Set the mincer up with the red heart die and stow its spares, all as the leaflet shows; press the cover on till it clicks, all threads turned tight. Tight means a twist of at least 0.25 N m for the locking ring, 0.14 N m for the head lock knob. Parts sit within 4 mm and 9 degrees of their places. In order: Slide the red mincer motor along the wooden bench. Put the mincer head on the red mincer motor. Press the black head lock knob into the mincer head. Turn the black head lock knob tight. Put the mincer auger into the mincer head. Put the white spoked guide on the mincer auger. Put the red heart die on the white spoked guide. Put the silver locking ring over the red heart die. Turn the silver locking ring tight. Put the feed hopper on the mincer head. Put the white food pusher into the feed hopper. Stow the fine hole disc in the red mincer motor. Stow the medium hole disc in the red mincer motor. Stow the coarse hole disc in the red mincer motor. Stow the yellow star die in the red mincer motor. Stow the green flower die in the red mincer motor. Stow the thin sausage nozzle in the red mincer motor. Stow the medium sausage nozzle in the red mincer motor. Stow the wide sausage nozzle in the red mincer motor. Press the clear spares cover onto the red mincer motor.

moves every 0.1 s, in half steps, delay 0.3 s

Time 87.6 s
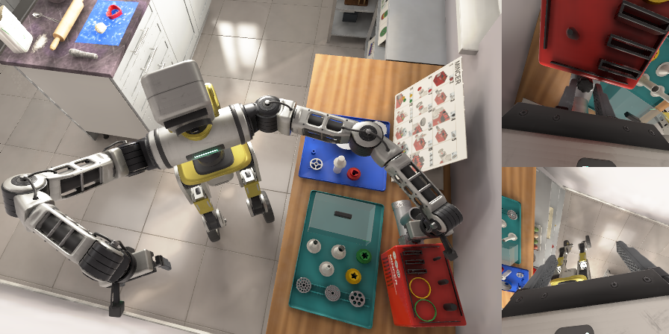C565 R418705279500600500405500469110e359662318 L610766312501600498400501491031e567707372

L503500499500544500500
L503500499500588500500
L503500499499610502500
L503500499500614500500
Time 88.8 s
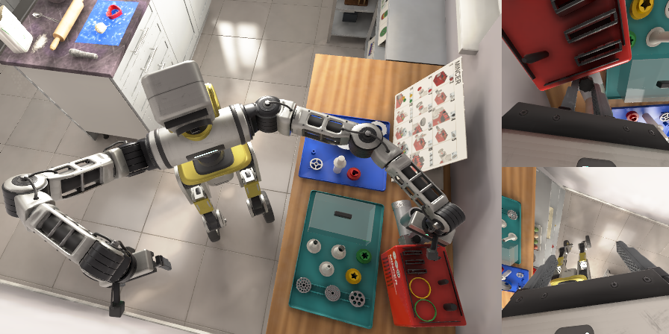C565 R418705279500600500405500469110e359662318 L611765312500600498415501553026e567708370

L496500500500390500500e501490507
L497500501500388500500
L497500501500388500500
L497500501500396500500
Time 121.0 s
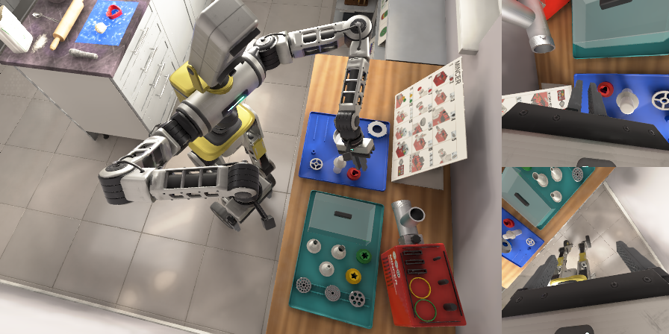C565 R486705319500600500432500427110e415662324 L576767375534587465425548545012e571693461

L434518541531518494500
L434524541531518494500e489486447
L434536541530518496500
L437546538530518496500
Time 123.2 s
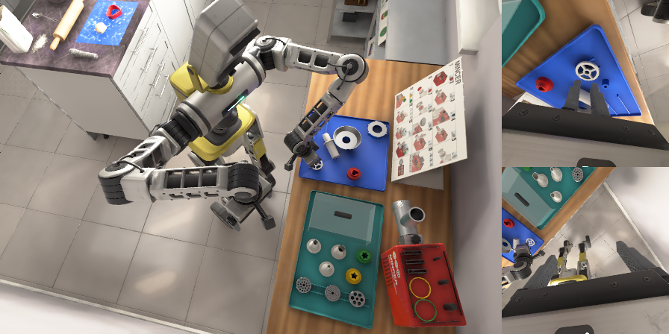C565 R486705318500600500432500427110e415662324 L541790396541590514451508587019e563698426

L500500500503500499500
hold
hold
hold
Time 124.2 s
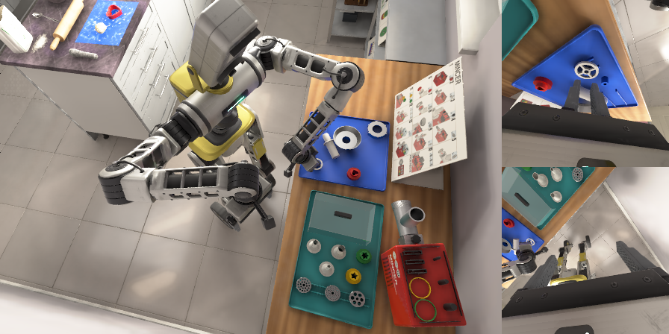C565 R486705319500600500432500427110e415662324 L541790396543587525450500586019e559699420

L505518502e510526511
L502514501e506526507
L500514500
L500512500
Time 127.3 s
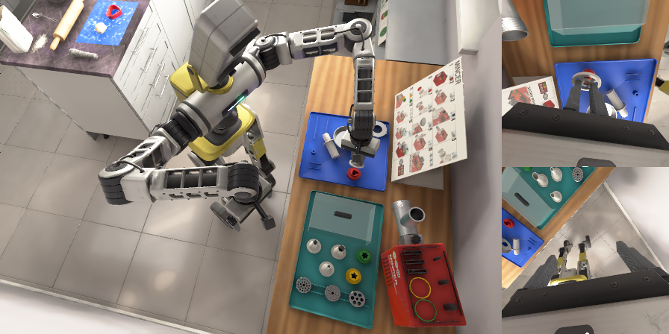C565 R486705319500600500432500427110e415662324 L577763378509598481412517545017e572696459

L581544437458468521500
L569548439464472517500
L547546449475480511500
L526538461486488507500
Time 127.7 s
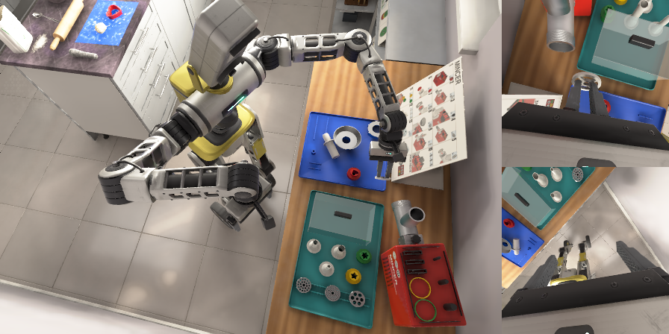C565 R486705319500600500432500427110e415662324 L597768364501587450401509513017e573708459

L508522477
L500510491497498501500
L499502497
hold
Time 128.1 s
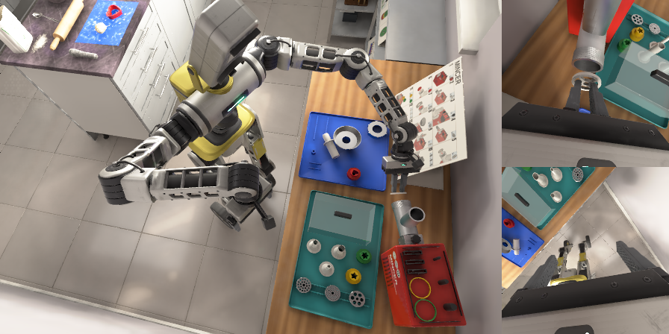C565 R486705318500600500432500427110e415662324 L609777354502575434400500497017e571720451

hold
hold
hold
hold
L500500485503500499500
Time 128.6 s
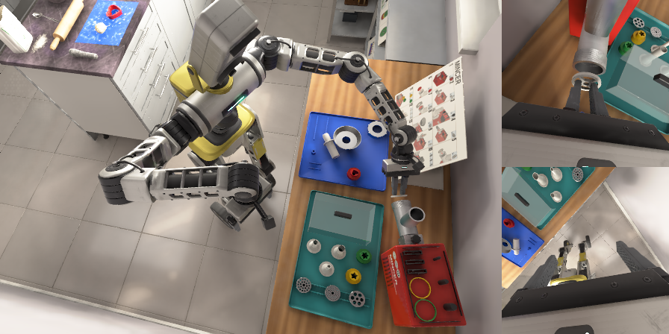C565 R486705319500600500432500427110e415662324 L609778353503575433400500496017e571721450

L501502474
L500500471
L501500478
L501498483
L500498485
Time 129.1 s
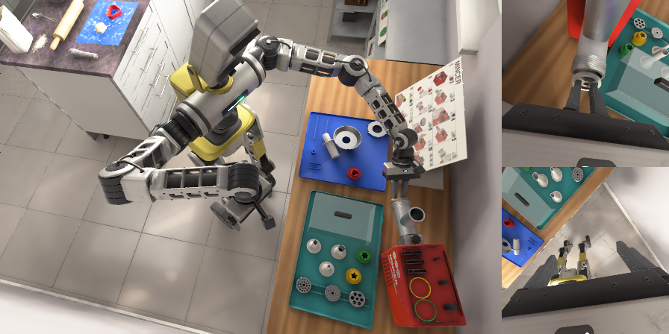C565 R486705318500600500432500427110e415662324 L609778349503575434400500496017e570721446

L501498487
L500500489498500499500
L500502491489500500500
L500502491478500499500
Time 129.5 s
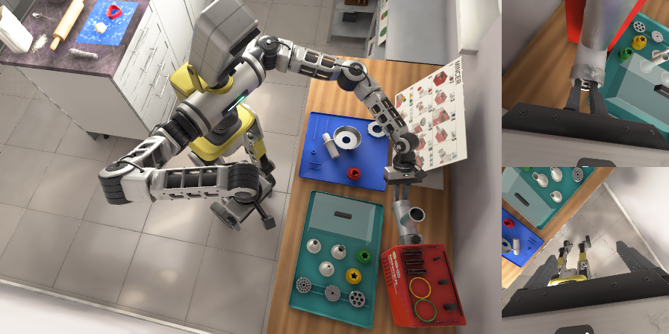C565 R486705319500600500432500427110e415662324 L609778345503575434400500496017e569721441

L501500494472502499500
L501500494470502500500
L501500492470500500500
L501500492472500499500
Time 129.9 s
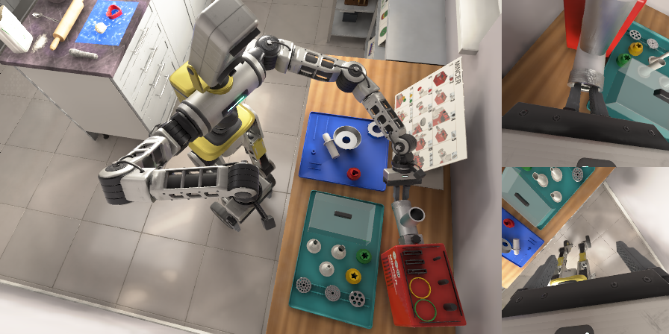C565 R486705319500600500432500427110e415662324 L609778343503568427400500496017e569724442

L501500494481500498500
L501502494489498500500
hold
hold
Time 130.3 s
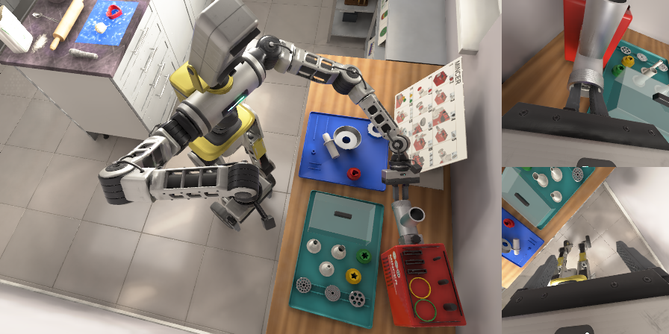C565 R486705319500600500432500427110e415662324 L609778342503551414400500496017e568733447

hold
L500500500
L500500500500500500510
L500500500500500500503
L500500500498500499500
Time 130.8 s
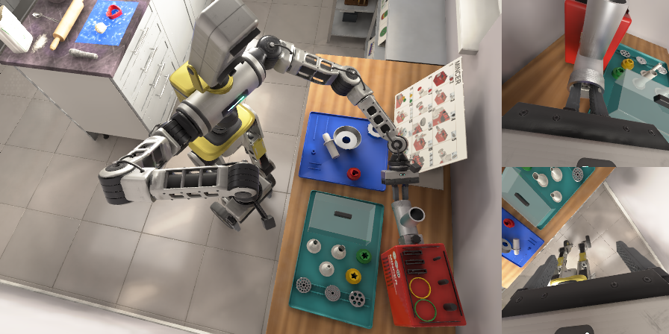C565 R486705319500600500432500427110e415662324 L609778341504549413400500496017e567735447

L500500500489500500500
L500500500480500500500
L500502500472502499500
L500500500468502499500
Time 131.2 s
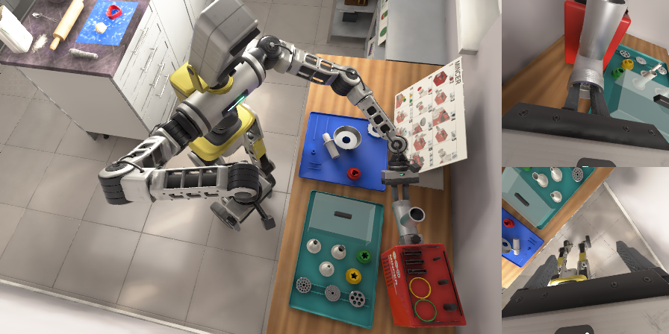C565 R486705318500600500432500427110e415662324 L609778341504547412400501496020e567735447

L500502500465500500500
L500500500463500499500
L500500500466500498500
L500500500469498497500
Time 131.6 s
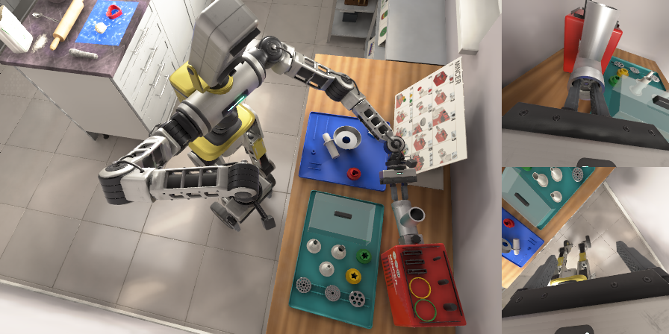C565 R486705319500600500432500427110e415662324 L609778341503528404400500497020e563745448

L500500500475498498500
L500502500481500498500
hold
L498500499497500501500
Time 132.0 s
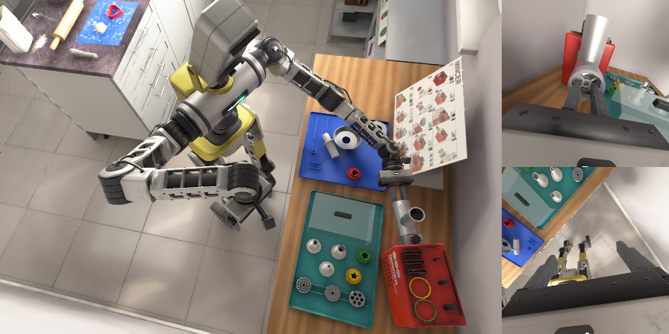C565 R486705319500600500432500427110e415662324 L609778341504506400400500496020e556753442

L501498503
L499500506
hold
hold
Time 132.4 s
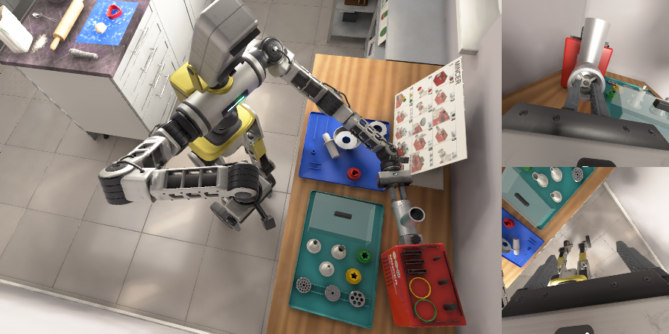C565 R486705318500600500432500427110e415662324 L609778341504497400400500496020e554753438

L500500500
L500500500500500500480
hold
hold
hold
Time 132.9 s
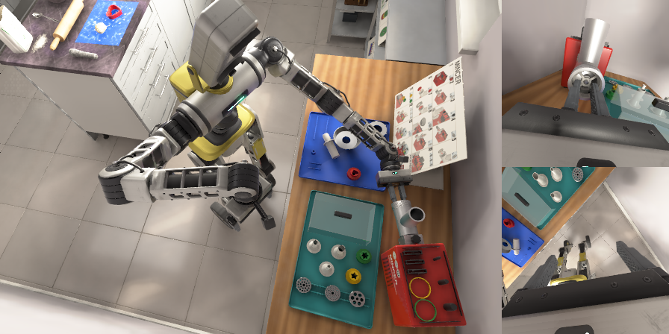C565 R486705319500600500432500427110e415662324 L609778342504497400400500496020e555754439

hold
hold
L500500511
L500500524
L499500537
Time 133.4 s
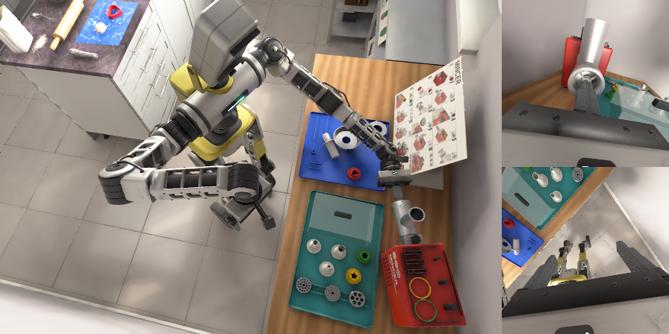C565 R486705319500600500432500427110e415662324 L609778342504497400400500496000e555754439

L498500543
L498500539
L498500530
L499500517
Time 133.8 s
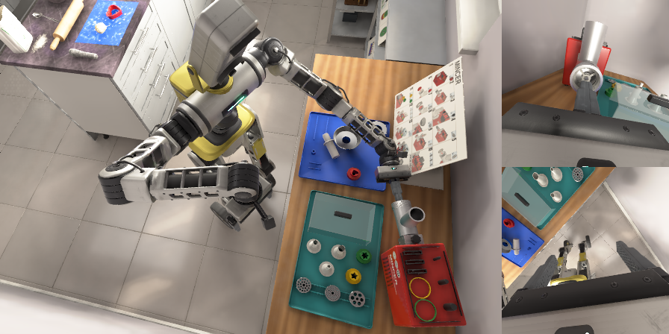C565 R486705319500600500432500427110e415662324 L609778348504497400400500496000e555756446

hold
hold
hold
hold
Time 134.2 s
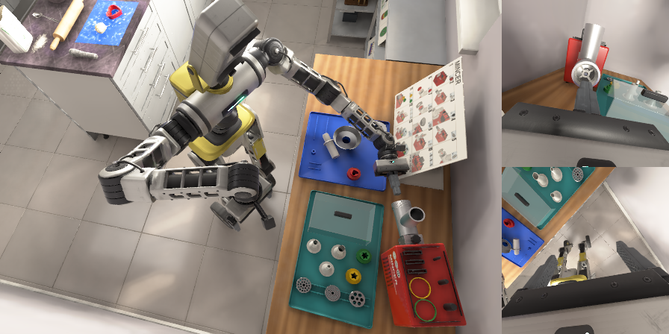C565 R486705319500600500432500427110e415662324 L609778353504497400400500496000e555758454

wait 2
L493486506515500500500
L484474511532500501512
L473480516543502502500
L468494518551502503509
L468502523556500503500e553390543
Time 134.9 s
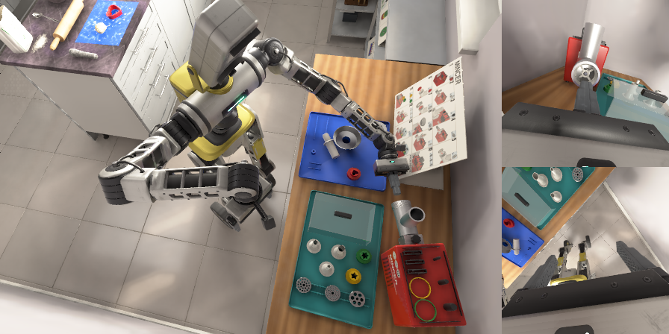C565 R486705318500600500432500427110e415662324 L608777353504502400400500496000e556757457

L471506526556500503500e543390521
L467510529556500503508e532400501
L466514531559498505500
L467516535564498504508
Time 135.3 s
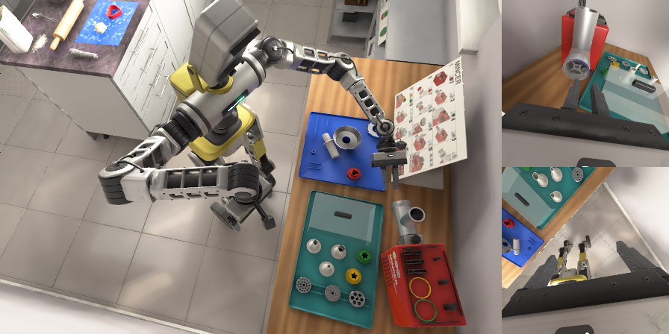C565 R486705318500600500432500427110e415662324 L602775357503537407400501497021e567739470

L467516535566498503500
L467514535566500503500
L464516536564500504500
L463516538564500504511
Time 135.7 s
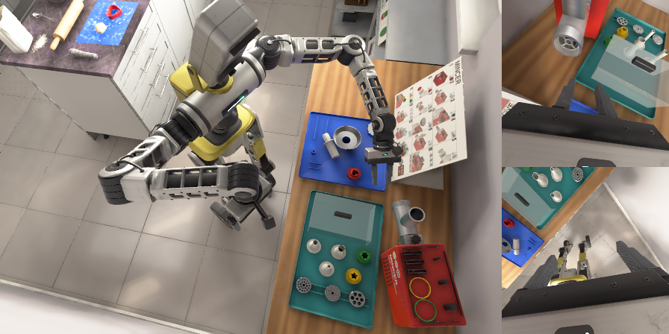C565 R486705319500600500432500427110e415662324 L596777363503568427400500496037e572720469

L462518540565500503500
L461520538564500504500
L463524538561500505500
L467526534553500504500
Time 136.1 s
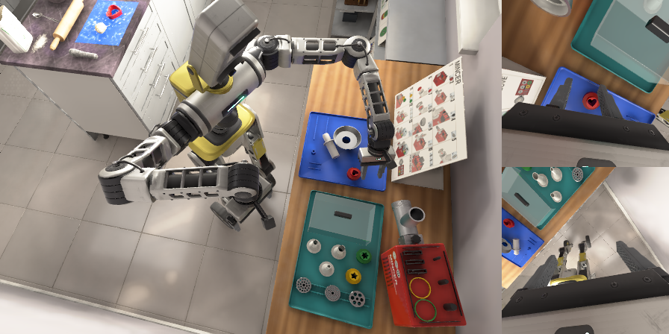C565 R486705319500600500432500427110e415662324 L589780371502594467400500496048e573712457

L478530525537500501500
L486526516522500501500
L494514508
L497504501502500501500
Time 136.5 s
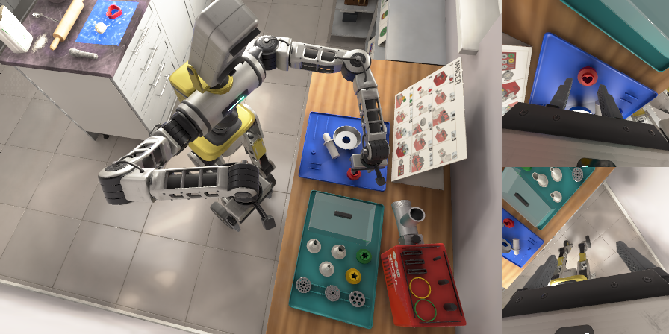C565 R486705318500600500432500427110e415662324 L581785381500599516400500496048e570710440

hold
hold
hold
hold
hold
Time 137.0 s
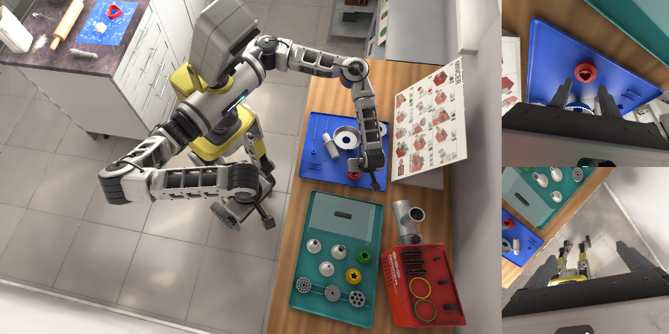C565 R486705319500600500432500427110e415662324 L579788383499597526400500496048e568712436

L498520504
L499538506
L501542507
L502534505
L500526504
L498518504
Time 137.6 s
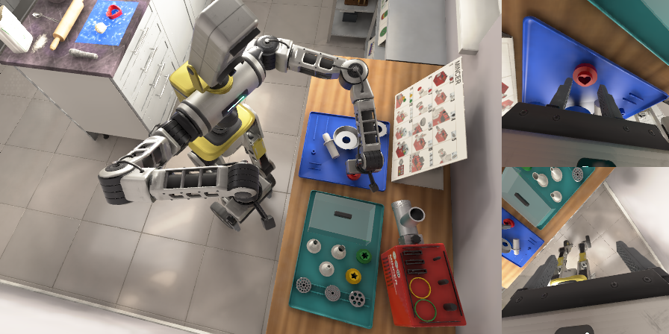C565 R486705319500600500432500427110e415662324 L579794384499597526400500496048e568715436

hold
hold
hold
L500500500500500500460
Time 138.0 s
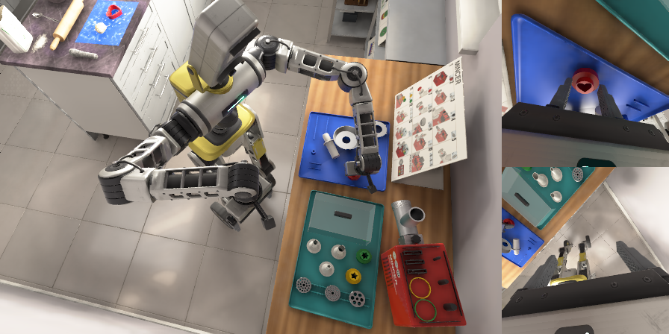C565 R486705319500600500432500427110e415662324 L579799385499597526400500496048e568718436

L500500500500500500460
L500500500500500500460
L500500500500500500490
L500500500500500500490
L500500500500500500490
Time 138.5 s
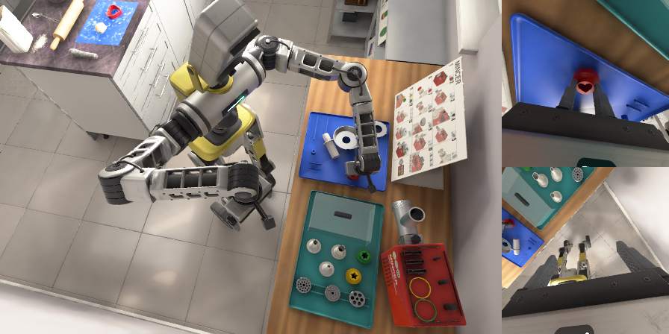C565 R486705319500600500432500427110e415662324 L579799385499597526400500496030e568718436

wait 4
L503476499
L506452496494500499500
L520444485474504495500e516458547
L533448475453506492500
L542456469443506490500
L544466465440508488500
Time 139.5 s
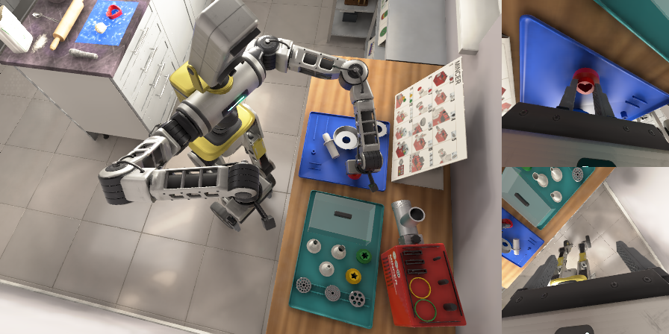C565 R486705318500600500432500427110e415662324 L579794384500597524400500496030e569715438

L546472461438508488500
L544476460438508488500
L543478462438508488500
L544478460437508489500
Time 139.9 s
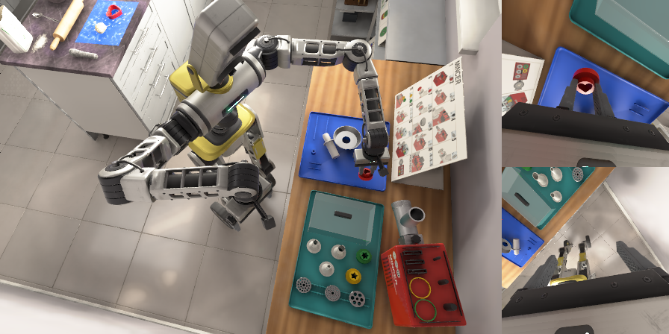C565 R486705319500600500432500427110e415662324 L588784378507599485400507500030e573710455

L542480460437508489500
L542482460440508488500
L537486462448506490500
L533492465456504491500
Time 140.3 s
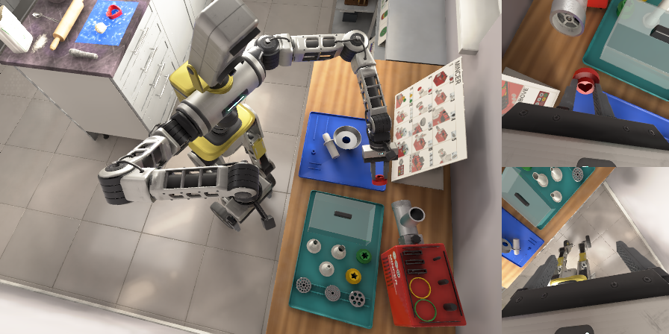C565 R486705319500600500432500427110e415662324 L597779369513580441401516500030e572716469

L526496466462504492500
L521502468471502491500
L516508470481502494500
L509506480490502498500
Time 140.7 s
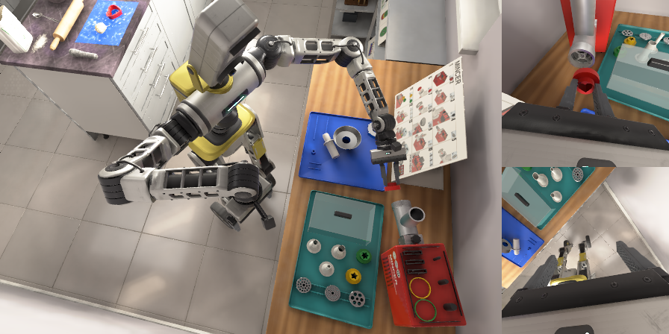C565 R486705319500600500432500427110e415662324 L605775361514550415403523497029e570728471

hold
hold
hold
L498500499
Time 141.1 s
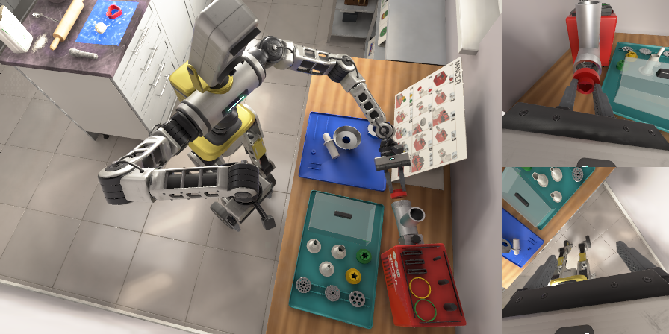C565 R486705318500600500432500427110e415662324 L609776355514536408403525495029e566741467

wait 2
L501500498
L501500487
L500500476498498499500
L499500478
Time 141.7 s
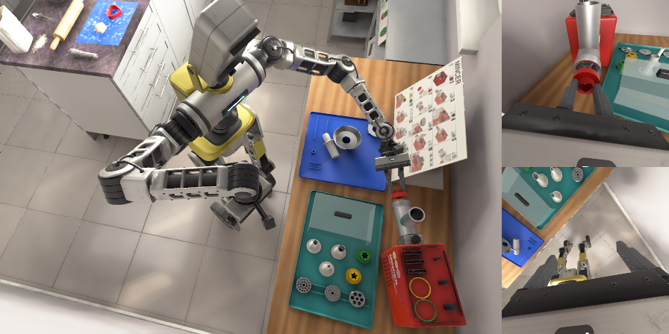C565 R486705319500600500432500427110e415662324 L608776355514536408403526495029e566742467

L499498487
L501496492
L501498494496502500500
L499498493489504500500
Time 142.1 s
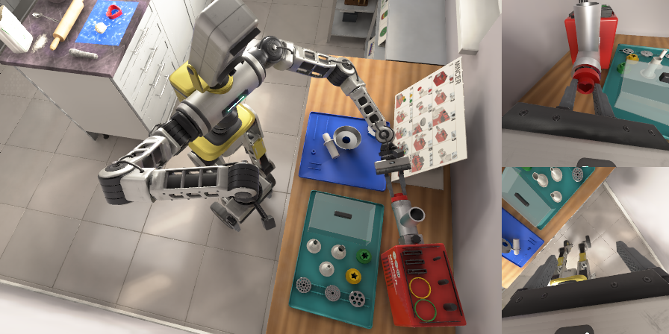C565 R486705318500600500432500427110e415662324 L608776351515535407404526494029e566742463

L499500493485504500500
L500502496485504500500
L501502498485502500500
hold
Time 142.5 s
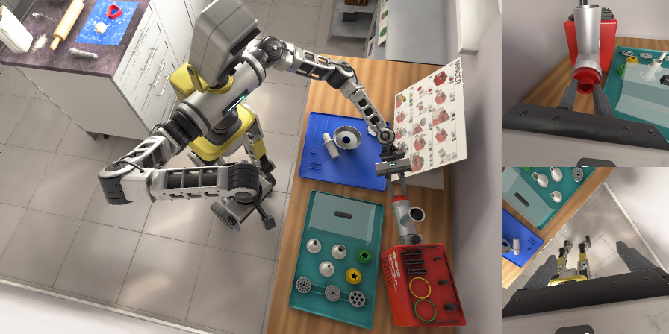C565 R486705319500600500432500427110e415662324 L609776349513532406404526495029e564745461

L500500500496500500500
hold
hold
L501498494
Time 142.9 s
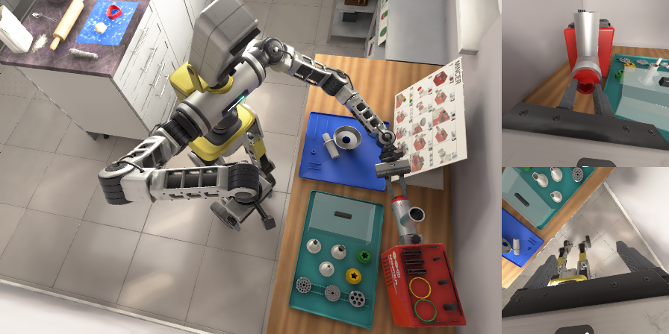C565 R486705318500600500432500427110e415662324 L609777349512523403403525494029e560751459

L500498489
L501498487
L500500489
hold
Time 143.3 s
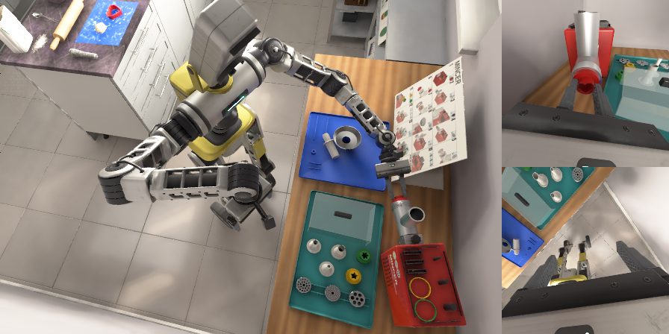C565 R486705319500600500432500427110e415662324 L609777348512522403403525494029e560752459

hold
L500498500
hold
L500498500500500500513
